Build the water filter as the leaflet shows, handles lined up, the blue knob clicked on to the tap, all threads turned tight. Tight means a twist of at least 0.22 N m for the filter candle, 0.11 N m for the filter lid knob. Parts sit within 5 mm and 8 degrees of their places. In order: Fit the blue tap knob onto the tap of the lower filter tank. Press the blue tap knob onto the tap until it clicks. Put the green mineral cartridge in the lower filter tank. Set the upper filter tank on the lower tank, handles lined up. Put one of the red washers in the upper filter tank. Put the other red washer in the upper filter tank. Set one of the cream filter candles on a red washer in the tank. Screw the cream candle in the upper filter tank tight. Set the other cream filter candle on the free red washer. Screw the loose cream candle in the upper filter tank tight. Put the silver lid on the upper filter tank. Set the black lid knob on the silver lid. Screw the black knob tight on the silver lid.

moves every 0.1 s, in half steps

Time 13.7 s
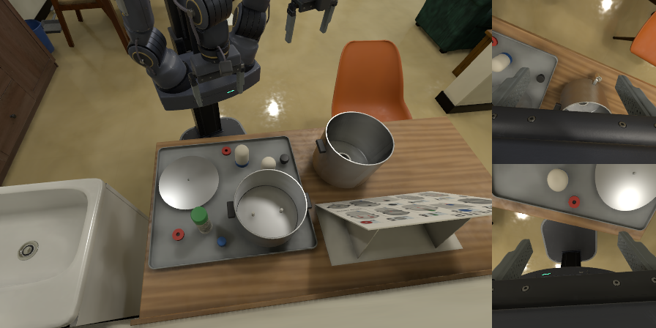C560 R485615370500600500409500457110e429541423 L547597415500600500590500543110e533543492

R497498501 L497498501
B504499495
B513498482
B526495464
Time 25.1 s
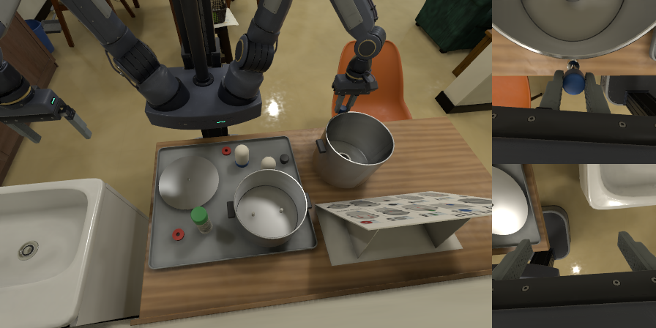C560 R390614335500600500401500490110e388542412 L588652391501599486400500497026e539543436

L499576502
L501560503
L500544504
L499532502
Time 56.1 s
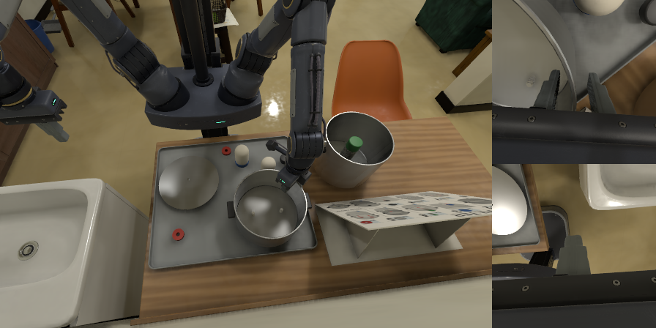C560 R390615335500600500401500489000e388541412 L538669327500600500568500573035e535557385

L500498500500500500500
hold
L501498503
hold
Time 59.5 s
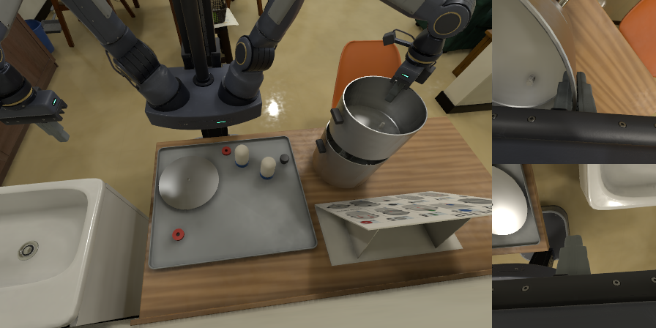C560 R390615335500600500401500489000e389541412 L610622377501600501567498574004e546547420

L496494500496500505500
hold
L496502500494498504500
L494514498493498506500
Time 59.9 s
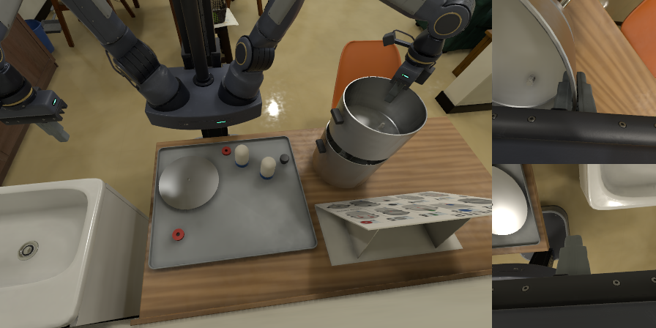C560 R390615335500600500401500489000e389541412 L610623376500600500567500574004e547547420

L496522499
L496522500496500505500
L496518500
L497516501
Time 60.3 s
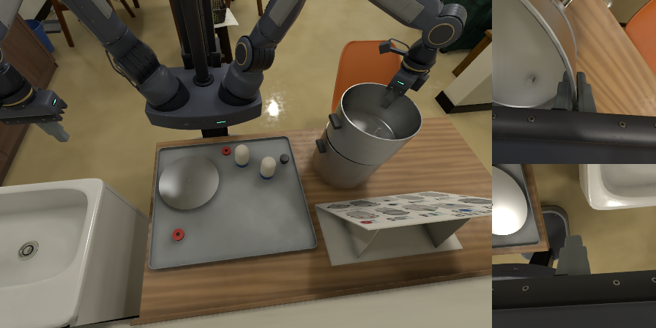C560 R390615335500600500401500489000e389541412 L610628376499600499567502574004e547548419

L497512501
hold
hold
hold
L500496500497500503500
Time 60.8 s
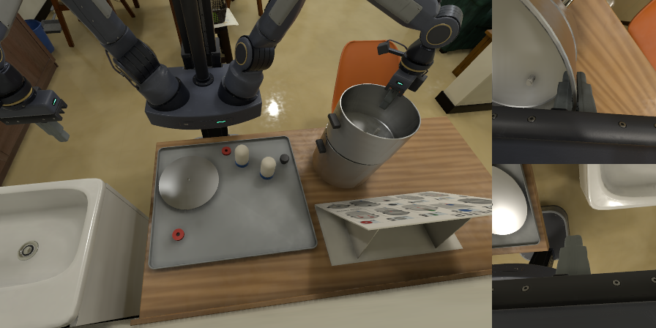C560 R390615335500600500401500489000e389541411 L610629376498600497567504574004e548548419

hold
hold
hold
L499494502497500503500
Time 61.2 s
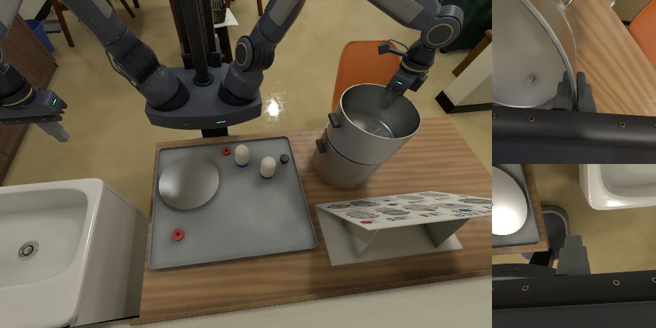C560 R390615335500600500401500489000e389541411 L610629376498600496567504574004e548548419

hold
hold
hold
hold
L497498501500500500520
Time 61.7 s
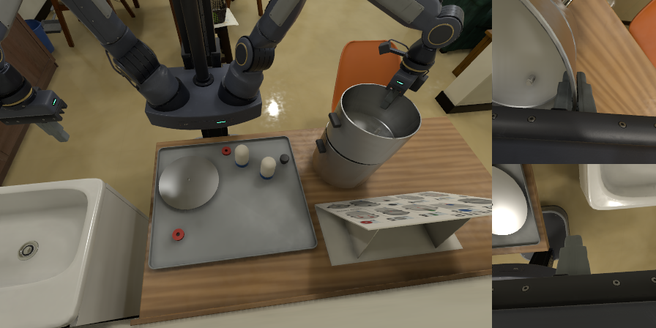C560 R390615335500600500401500489000e389541412 L610629376498600496568504573004e548548419

hold
hold
L497498501497498501500
hold
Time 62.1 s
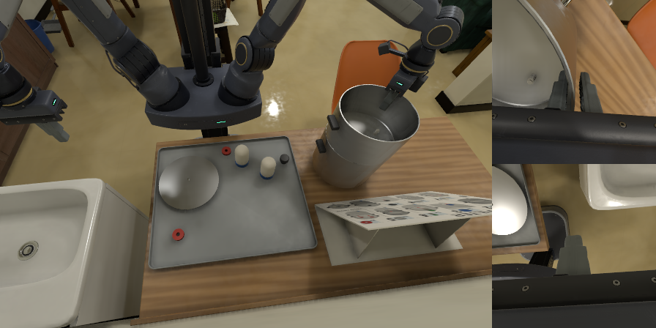C560 R390615335500600500401500489000e389541412 L610629376499600497568503574021e548548419

hold
hold
hold
L497486503503498499500
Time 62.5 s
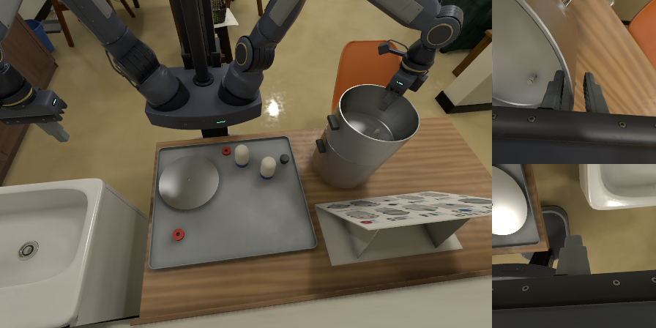C560 R390615335500600500401500489000e389541412 L610629376498600497567504574024e548548419

L496464500505498498500
L496434499
L496404500
L497384503
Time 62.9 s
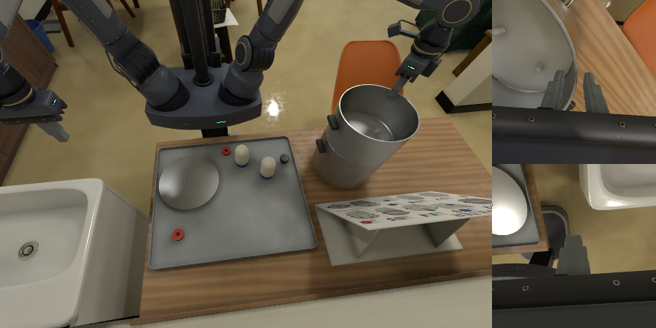C560 R390615335500600500401500489000e389541412 L610613376499600499567502574024e546547421

L497372501
L480388501502516501503
L446416501502544501500
L415454499502570501505
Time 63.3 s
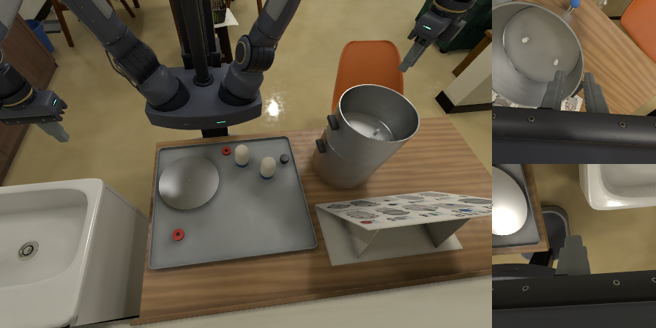C560 R390615335500600500401500489000e389541411 L603593376499600500580501559029e544545424

L399494500502582501500
L394524498504590501500
L394538498504590501500
L394544498502590501505
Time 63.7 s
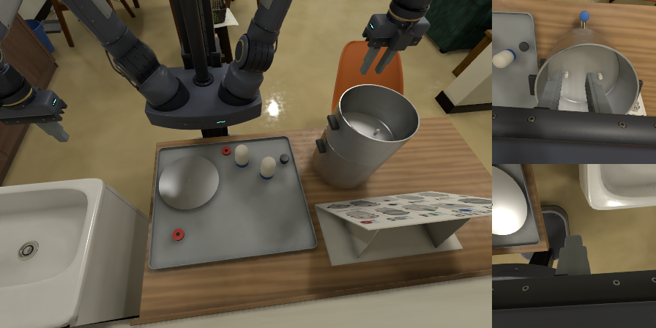C560 R390615335500600500401500489000e389541411 L581598375499600503600501499034e539543438

L396544498503590499500
L394546498503590499500
L394546498503590499500
L396548498503590499505
